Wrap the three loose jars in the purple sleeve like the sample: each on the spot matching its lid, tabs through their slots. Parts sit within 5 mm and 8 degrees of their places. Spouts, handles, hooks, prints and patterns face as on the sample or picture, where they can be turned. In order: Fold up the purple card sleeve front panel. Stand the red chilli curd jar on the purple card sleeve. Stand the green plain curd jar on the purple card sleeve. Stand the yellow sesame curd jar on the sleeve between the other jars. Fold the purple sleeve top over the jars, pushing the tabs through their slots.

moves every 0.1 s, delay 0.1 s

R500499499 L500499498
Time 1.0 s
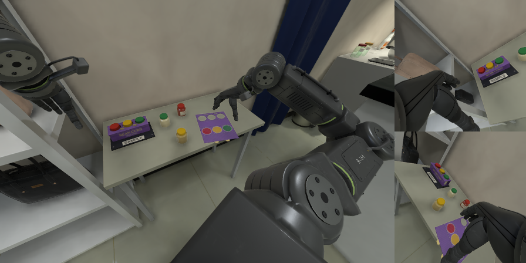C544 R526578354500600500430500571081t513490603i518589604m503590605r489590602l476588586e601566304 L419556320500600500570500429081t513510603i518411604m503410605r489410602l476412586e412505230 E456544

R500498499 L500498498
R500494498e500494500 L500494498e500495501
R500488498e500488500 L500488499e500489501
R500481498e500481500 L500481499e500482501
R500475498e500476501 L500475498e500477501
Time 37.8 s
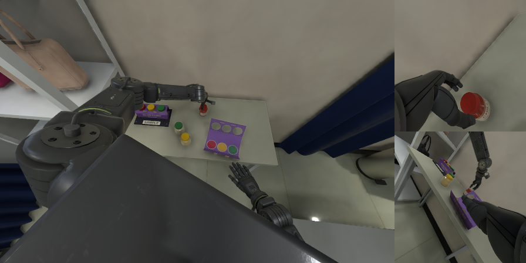C561 R546664273491597523465476590025t546587562i522621581m503629586r485622582l467603571e579609173 L509662386500600500475500403059t513496604i520425605m505425605r492467556l482467550e442584330 E530561

L500515499500500500500
hold
hold
hold
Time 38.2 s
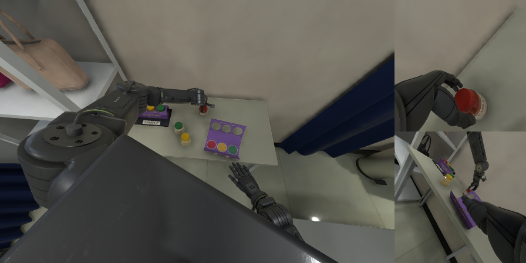C561 R545664273491597523465476590025t546587562i522621581m503629586r485622582l467603571e579609173 L508667386500600500475500403059t513496604i520425605m505425605r492467556l482467550e444587329 E530561

hold
Lt500492500i500506500m500506500
Lt500487500i500511500m500511500
Lt500486500i500512500m500512500
Lt500489500i500512500m500512500
Lt500494500i500502500m500502500r500500499
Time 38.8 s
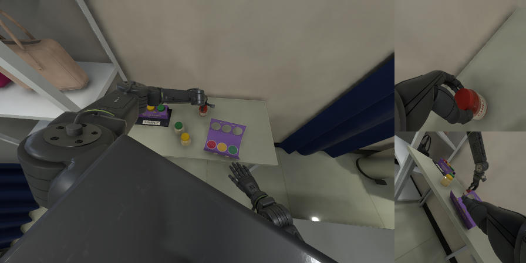C561 R545664273491597523465476590025t546587562i522621581m503629586r485622582l467603571e579609173 L509667386500600500475500403041t513487604i520434605m505434605r492467556l482467550e445587329 E530561

Lt502477495i499509499m500508498r500500498l501500498
Lt504462486i498515496m500514494r500500497
Lt504461484i498519495m499518493
Lt504460483i498523494m499522492r500500498l500500498
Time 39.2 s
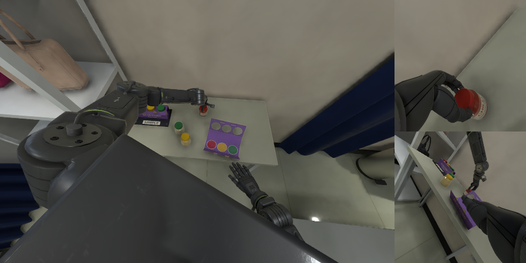C561 R545664273491597523465476590025t546587562i522621581m503629586r485622582l467603571e579609173 L509667386500600500475500403037t513485604i520435606m505434605r492467554l482467548e445587329 E530561

Lr500500498
L499492496500501500500r500500498l500500498
L498480490500503500500r500500498l501499498e486487504
L495474475500508500500t504462484i497522494m500520493r500500498
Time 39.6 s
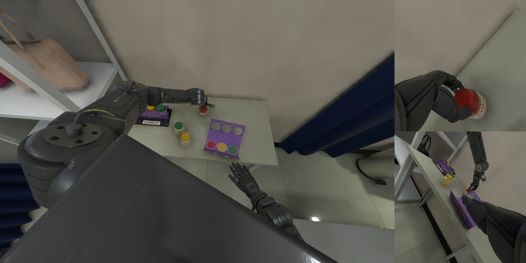C561 R545664273491597523465476590025t546587562i522621581m503629586r485622582l467603571e579609173 L508666385500600500474500403036t513484604i521435606m504435605r492467552l482467546e444587329 E530561

L491479454500515500500t503465487i497520495m501519494r500500498l500499498
L488487435500521500500t503467488i497519495m501517494r500500498
L487493425500524500500t502469489i498518496m500517495r500499498
L488497421500526500500t502470490i498517496m500516495l500499499e461492487
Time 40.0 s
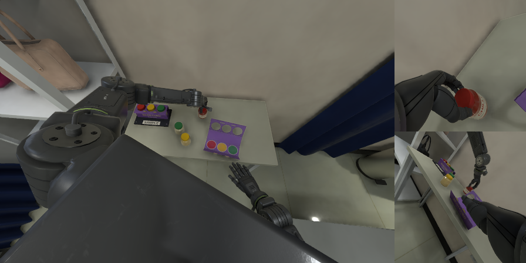C561 R545664273491597523465476590025t546587562i522621581m503629586r485622582l467603571e579609173 L506660374500600501462501408037t513484605i520435606m505435605r492467549l482466544e433582329 E530561

L490498420499527500500t502471490i498516496e467492488
L501499423499527500500t502471491m500515496r499499499e480496492
L517499430499527500500t503469489i498517496m499516495
L532500441499526500500t503465487i498519495m499518494
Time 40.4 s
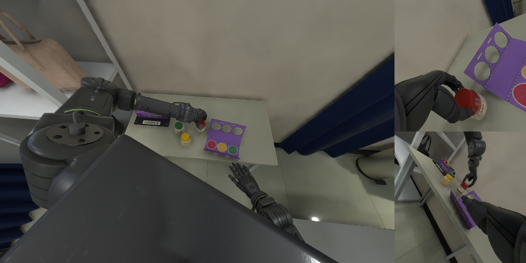C561 R546664273491597523465476590025t546587562i522621581m503629586r485622582l467603571e579609173 L504659349500600501437501422037t513485604i520435605m506435605r492466548l482465543e422580325 E530561

L541500453499523500500t504464486i498520495m500519494r500499499
L539504466499518500500t504463485m500520493
L530510478500513500500
L519513486
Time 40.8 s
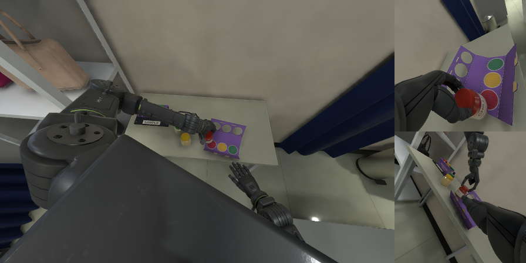C561 R546664273491597522465476590025t546587562i522621581m503629586r485622582l467603571e579609174 L515660333500600500419500442037t513485604i521436605m505435605r492465547l482465543e428584326 E530561

L509509492500504500500
hold
Lt504464486m500519494r500499500
hold
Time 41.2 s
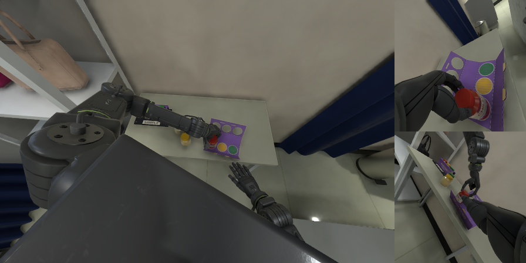C561 R546664273491597523465476590025t546587562i522621581m503629586r485622582l467603571e579609173 L520663329500600500415500447037t513484604i521435605m505435605r492464547l482465543e432587326 E530561

hold
L499503500t504465487i497519495m499518494
L499507500
L499509500
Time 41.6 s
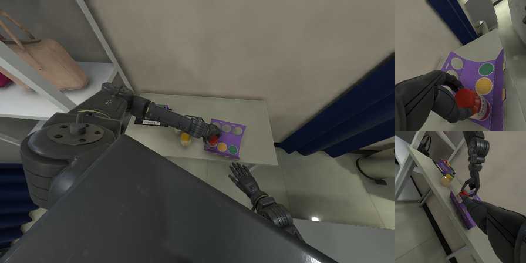C561 R546664273491597523465476590025t546587562i522621581m503629586r485622582l467603571e579609173 L520663329500600500415500448037t513484604i521435605m506435605r492464547l482465543e432587326 E530561

L499508500
L499505499
hold
hold
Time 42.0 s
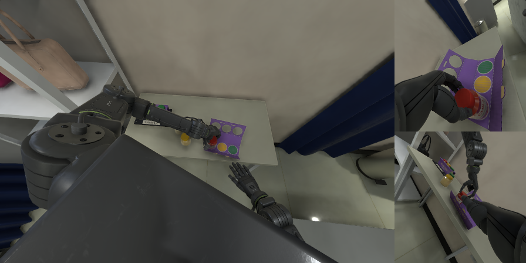C561 R546664273491597523465476590025t546587562i522621581m503629586r485622582l467603571e579609173 L520666330500600500415500448037t513485604i520435605m505435605r492464547l482465543e433588325 E530561

hold
Lt501481496i499510499m500510498
Lt501500500i500501500m500501500
Lt500501500i500499500m500499500
Lt500501500i500498500m500498500
Lt500501500i500498500m500498500
